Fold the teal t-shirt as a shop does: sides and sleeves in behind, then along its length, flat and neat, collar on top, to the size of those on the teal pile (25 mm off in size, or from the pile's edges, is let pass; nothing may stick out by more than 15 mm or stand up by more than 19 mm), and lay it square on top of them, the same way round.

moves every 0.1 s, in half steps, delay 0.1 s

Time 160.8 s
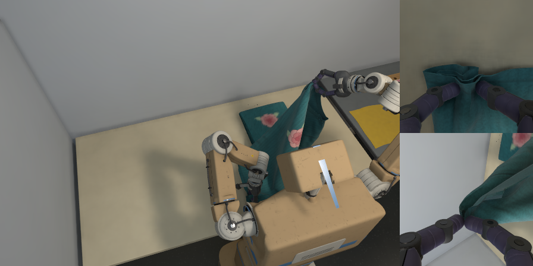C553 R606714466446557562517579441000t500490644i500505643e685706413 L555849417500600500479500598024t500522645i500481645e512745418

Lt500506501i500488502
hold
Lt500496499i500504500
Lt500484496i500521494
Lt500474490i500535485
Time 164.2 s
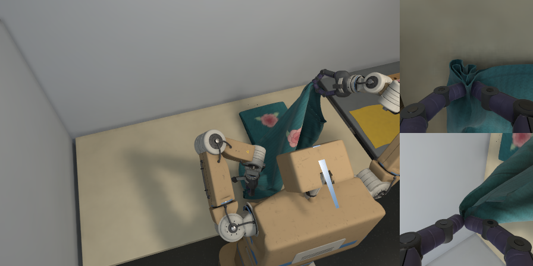C553 R606714466446557562517579441000t500490644i500505643e685706413 L550834418500600500479500598002t500512644i500494643e505733411

L475464507
L473460509502500501500
L468454510504500501500
L464450510
L459448513504498501500
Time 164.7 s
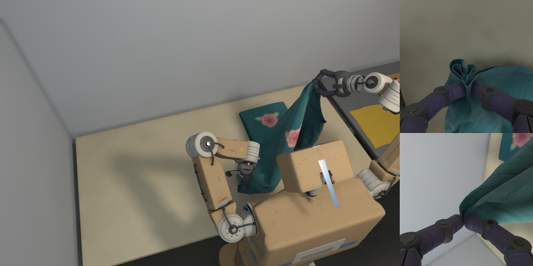C553 R606714466446557562517579441000t500490644i500505643e685706413 L542823421500600502478497598002t500512644i500494643e496727404

L456444514504498501500
L452438515504498501500e468468451
L448436514504498501500
L446436514503498503500
L443434517503498503500
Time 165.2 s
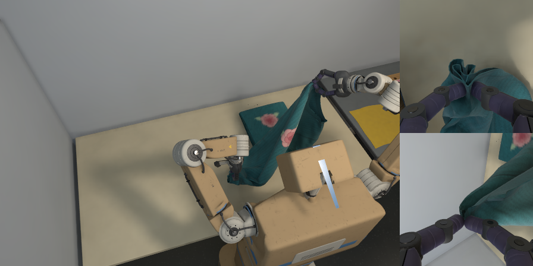C553 R606714466446557562517579441000t500490644i500505643e685706413 L528807426499600506476494597002t500512644i500494643e487719390

L441432516506498502500
L437430515508498502500
L435432515509498505500
L435432515511498505500
L435434515511500505500e496482457
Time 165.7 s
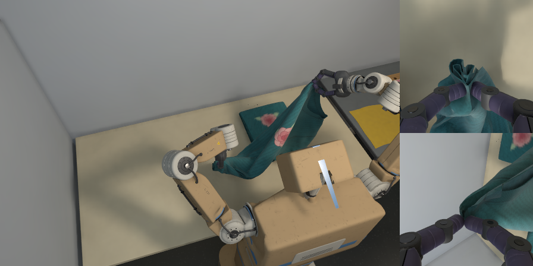C553 R606714466446557562517579441000t500490644i500505643e685706413 L511789431497599514475486596002t500512644i500494643e481715377

L435436515511500505500e499484460
L435438515511498505500e499488466
L436440513511498505500e500490471
L437442511511498505500e501490475
L438446511511498505500e504490480
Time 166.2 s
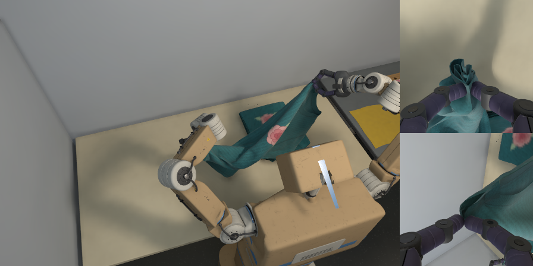C553 R605714466446557562517579441000t500490644i500505643e685706413 L493773435494597523475476594001t500512644i500494643e480711367

L440448512512498503500
L445450509509498505500
L448454508509498505500
L452458507509498505500
L457464506509498505500
